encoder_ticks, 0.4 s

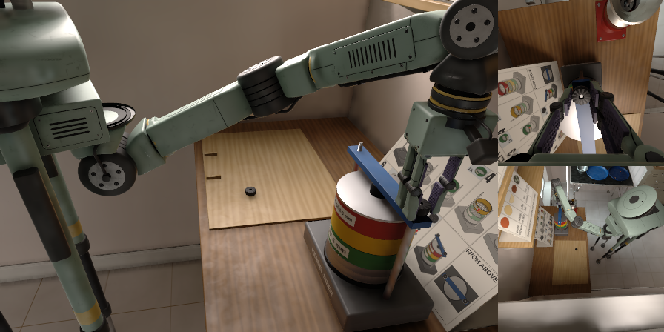R joints 19 114 75 58 76 114 34, 595 -454 285, 0 0 -100, -89 46 0, 29. Torso joints 578. Base. Camera 176 -667 593, 42 73 -54, 87 -49 1
2261,3350,2904,2708,2909,3351,2436,29,578,0,0,2048

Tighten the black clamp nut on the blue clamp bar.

2263,3336,2882,2710,2926,3367,3076,0,579,0,0,2048
